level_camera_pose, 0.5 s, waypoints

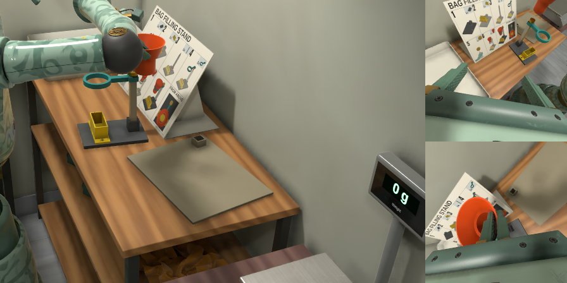R -125 704 1562, 60 73 33, 4 38 -92, 6. L -463 694 1936, 72 63 -27, -39 4 -92, 110. Camera 1003, 4 52 85, 100 -8 0
R469676641560573533504538408006 L384674734572563473461504408110

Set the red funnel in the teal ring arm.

R446676652553573544522538410000
